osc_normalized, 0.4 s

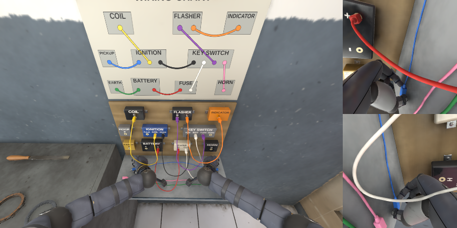R 556 -248 14, 11 -64 -76, 99 12 4, 9, tips 14 30 124, 15 64 125, 7 43 74, -10 40 66, -22 39 60. L 561 193 14, 15 62 -77, -99 12 -10, 8, tips 13 -30 124, 15 -63 126, 7 -44 74, -10 -40 66, -21 -39 60. Base. Head 0 39. Camera 135 -1 742, 78 -1 -62, -1 -100 0

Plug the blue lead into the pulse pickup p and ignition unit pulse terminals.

[0.000, 0.000, 0.000, 0.000, 0.000, 0.000, 0.95, -0.003, 0.040, 0.002, 0.001, -0.021, 0.006, 0.000, 0.000, 0.000, 0.000, 0.000, 0.000, 0.000, 0.000, 0.000, -0.004, -0.002, 0.002, 0.000, 0.000, 0.000, 0.97, 0.002, -0.027, 0.003, 0.007, 0.040, 0.000, 0.000, 0.000, 0.000, 0.000, 0.000, 0.000, 0.000, 0.000, 0.000, 0.000, 0.000, 0.000, 0.000, 0.000]
